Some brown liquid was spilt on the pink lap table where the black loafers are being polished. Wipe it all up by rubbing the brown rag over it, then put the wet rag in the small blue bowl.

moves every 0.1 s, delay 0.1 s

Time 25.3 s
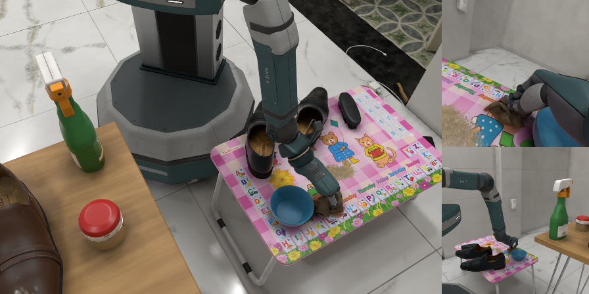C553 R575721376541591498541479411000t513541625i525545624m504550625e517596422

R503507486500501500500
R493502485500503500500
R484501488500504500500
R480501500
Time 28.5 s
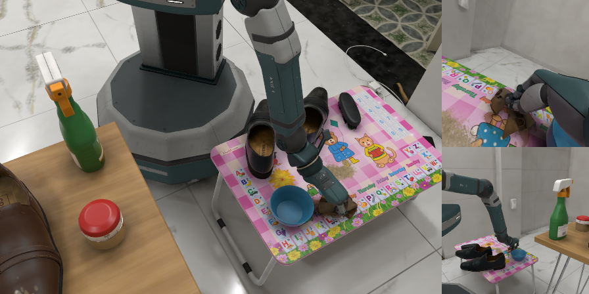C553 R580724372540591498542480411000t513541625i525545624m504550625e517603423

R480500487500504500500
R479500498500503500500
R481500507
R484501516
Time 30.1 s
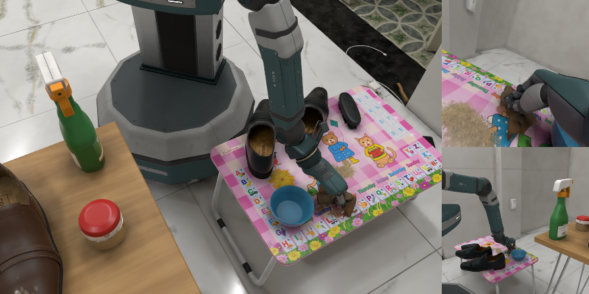C553 R581724379540591500545480413000t513541625i525545624m504550625e519601425

hold
hold
hold
hold
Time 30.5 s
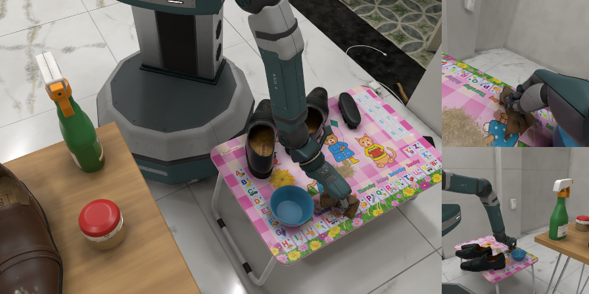C553 R582724378540591499545480413000t513541625i525545624m504550625e519603425

hold
R498501505498498502500
R496501511497495504500
R494500515497494506500
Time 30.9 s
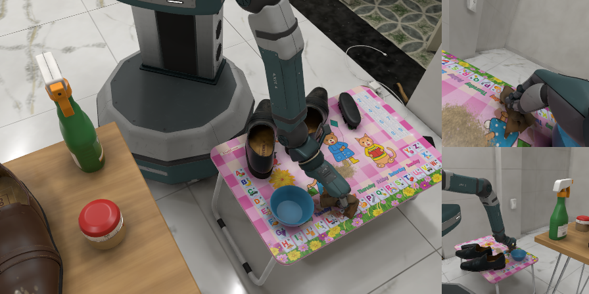C553 R582724379539592499547479414000t513541625i525545624m504550625e519602425

R491500516497494506500
R486501516498496504500
R481501515
R477500509500501500500
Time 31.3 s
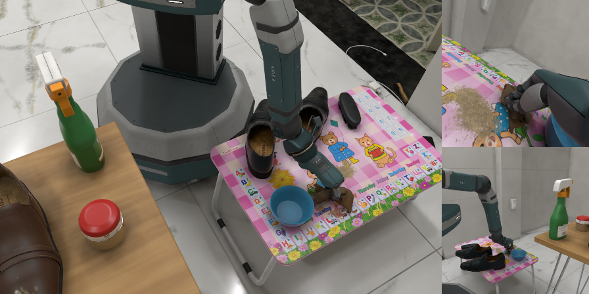C553 R576724385533594497554479419000t513541625i525545624m504551625e520598426

R476501502500503500500
R478501493500504500500
R482500485500505500500
R491500479501504500500
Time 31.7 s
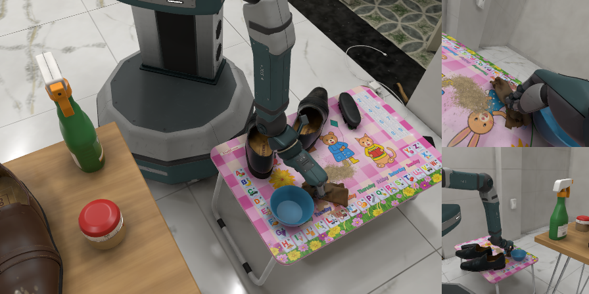C553 R567724385533594496550479416000t513541625i525545624m504550625e518596423

R500500476500503500500
R506500475500502500500
R510501476
R513501479500501500500
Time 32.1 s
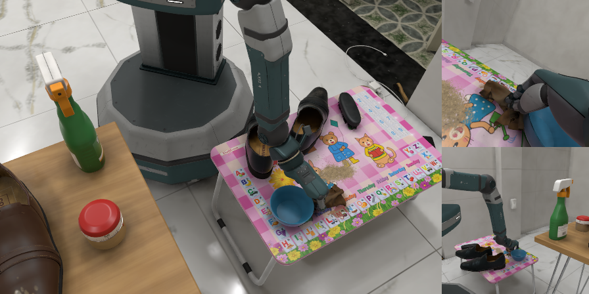C553 R567724375532595495547479414000t513541625i525545624m504550625e515598420

R516500483500500500500
R520500493500498500500
R522500503500497500500
R520500512500496500500
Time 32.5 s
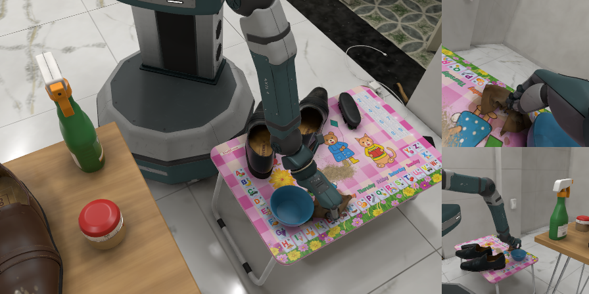C553 R575724370532595495548480415000t513541625i525545624m504550625e515601421

R515501519500496500500
R508500523500496500500
R502500525500497500500
R495500524500498499500
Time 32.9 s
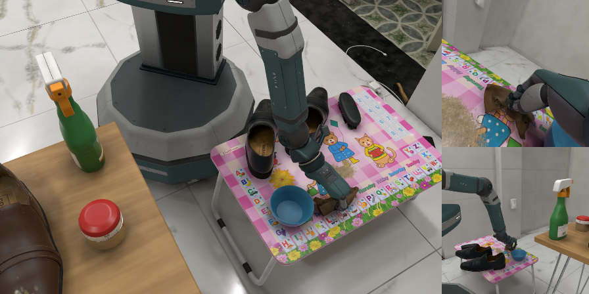C553 R580724378532595497553480418000t513541625i525545624m504550625e518601424

R488501521
R482501516500500500500
R478500511500501500500
R476500503500503500500
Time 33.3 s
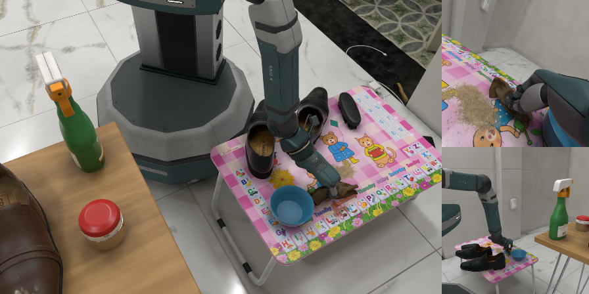C553 R574724386533594497554479418000t513541625i525545624m504551625e520598425

R477501495500504500500
R483501487500504500500
R491500480500504501500
R499500476500503501500
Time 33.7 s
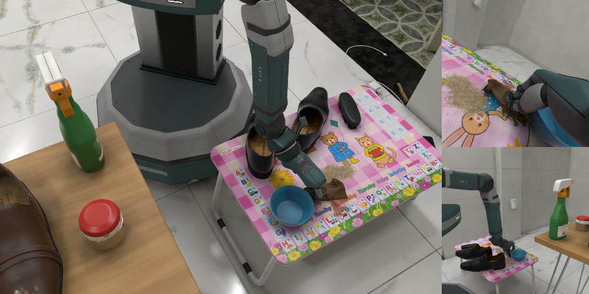C553 R566724383533594495549479415000t513541625i525545624m504550625e517596422

R505501476500502500500
R509500476500502500500
R512500478
R517501484500500500500
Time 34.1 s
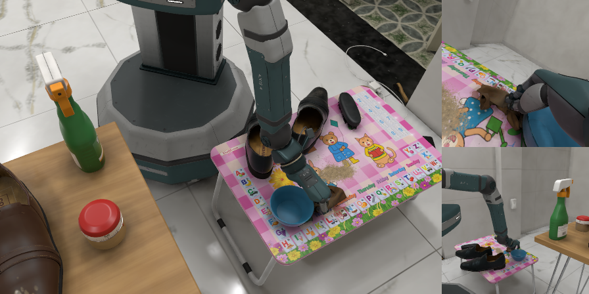C553 R569724372532595495546480414000t513541625i525545624m504550625e515598420

R521500493500498500500
R521500504500497500500
R519500513499496500500
R514500520499496500500
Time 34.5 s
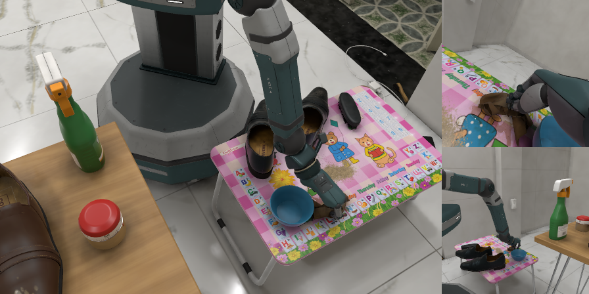C553 R577725371532595496549480415000t513541625i525545624m504550625e516602422

R507500523500496500500
R499500524500497500500
R493500523
R486500519
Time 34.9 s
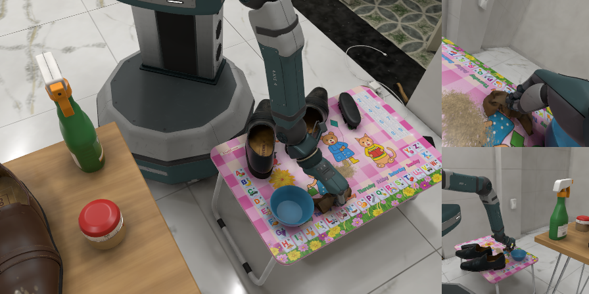C553 R579724381532595497554479418000t513541625i525545624m504551625e519600425

R481500515
R477500507500502500500
R476501499500504500500
R480501490500504500500
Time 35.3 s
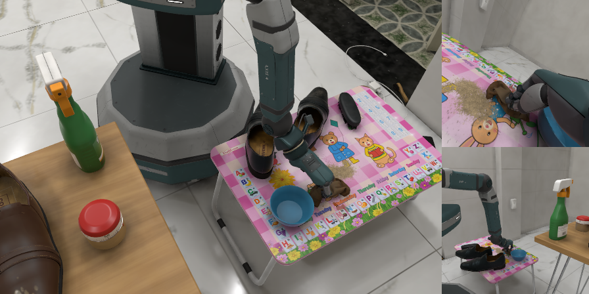C553 R570724386533595497552479417000t513541625i525545624m504551625e519597424

R486500483500504500500
R495500478500504500500
R504500476
R509500476500502500500
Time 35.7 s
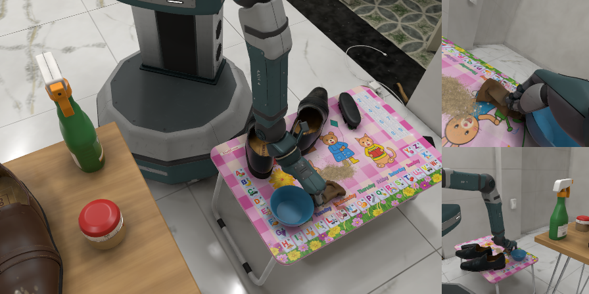C553 R566725378533594495547479415000t513541625i525545624m504550625e516597421

R511500478
R516500484500500500500
R520500492500498500500
R520500503500497500500
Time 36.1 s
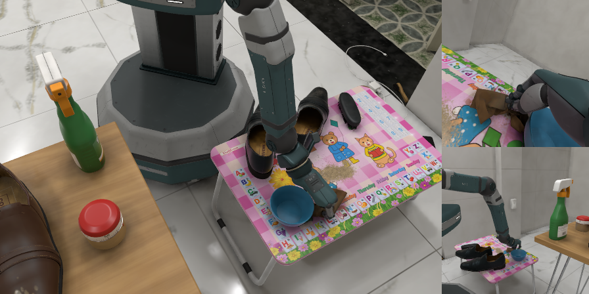C553 R574725370532595495547479414000t513541625i525545624m504550625e515601421

R519500512500496500500
R515500517500496500500
R509500518500497500500
R504500511500498500500
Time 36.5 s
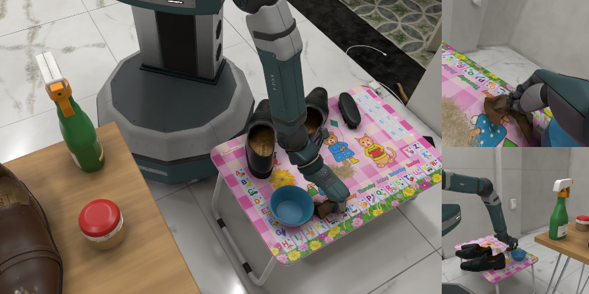C553 R579725375532595497552480417000t513541625i525545624m504551625e517602424

R502500504
hold
hold
R499488500502502498500
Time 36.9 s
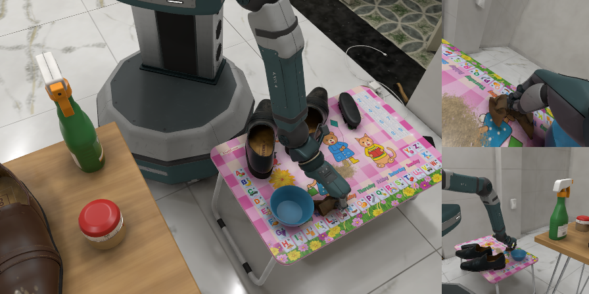C553 R580725377532595497553480417000t513541625i525545624m504551625e519601425

R498474499504505496500
R496462498506507495500
R495456499507509494500
R494452499508510494500
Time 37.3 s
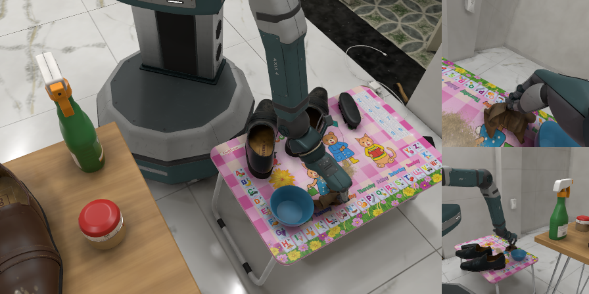C553 R579712377538593501544482412000t513541625i525545624m504550625e518591424

R491453498509511494500
R485461496509512493500
R479471495509513493500
R473481494508514493500
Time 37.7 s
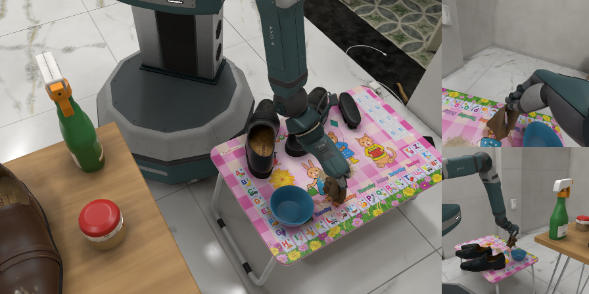C553 R574694376548588505527491404000t513541625i525545624m504550625e515572424

R469488494508514493500
R468493494508514493500
R470495494507513494500
R476496494505510495500
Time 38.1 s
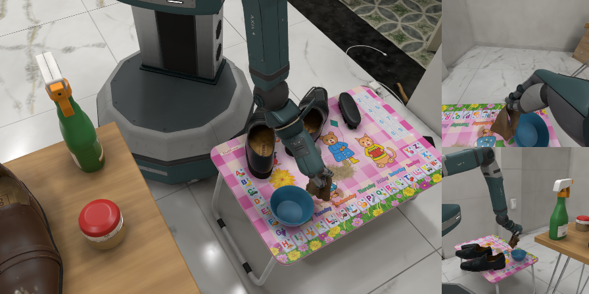C553 R562688373558582504506501400000t513541625i525545624m504550625e509564421

R482498496503507497500
R490499498502504498500
hold
hold
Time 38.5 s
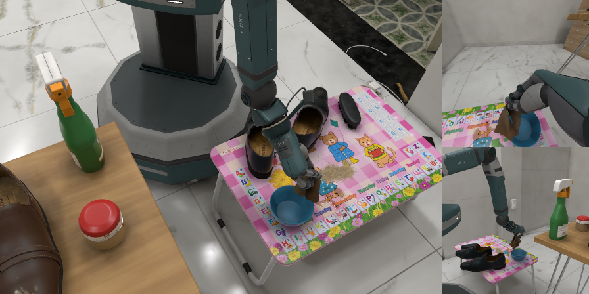C553 R555687372561579502496506400000t513541625i525545624m504550625e506562419

hold
hold
hold
R500500500
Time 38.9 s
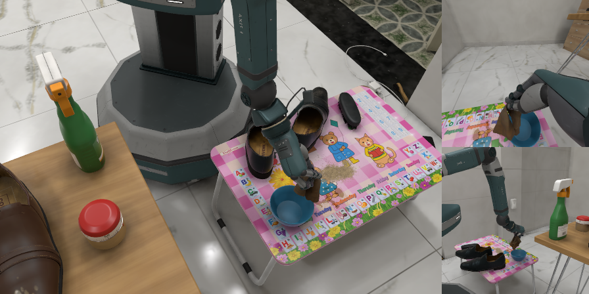C553 R555687372561579502496506400000t513541625i525545624m504550625e506562419

hold
hold
hold
hold
